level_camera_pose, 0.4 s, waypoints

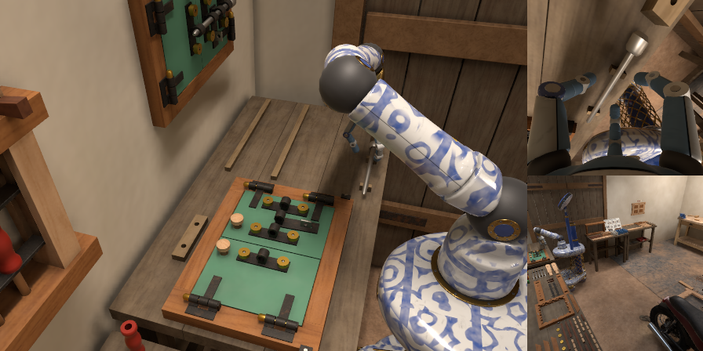R 276 702 960, 16 99 -6, 94 -17 -31, 62, tips 0 -39 147, 34 20 147, -34 19 147. Base. Camera 1557, -1 64 77, 100 1 0
R569676490516599494594483469062t500500500i500500500m500500500 B500500500

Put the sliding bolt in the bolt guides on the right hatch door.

R569677490516599495594483469063
